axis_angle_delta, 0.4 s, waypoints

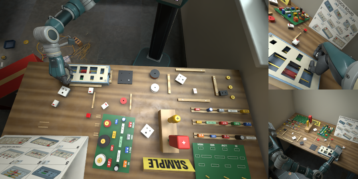R 657 -314 59, 2 13 -99, 92 39 7, 11, tips 17 28 106, 18 63 107, 6 44 74, -10 40 66, -22 39 59. Base. Camera 776 104 667, -30 -12 -95, -39 92 1

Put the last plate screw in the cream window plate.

position: -6.5 15.3 -0.3; rotation: -0.12 -0.16 0.98 18.9; gripper: 1.0; thumb: 0.0 0.1 0.0; index: 0.0 -0.1 0.0; middle: 0.0 0.0 -0.1; ring: 0.0 0.1 -0.1; little: 0.0 0.0 -0.1
base: 0.0 0.0 0.0
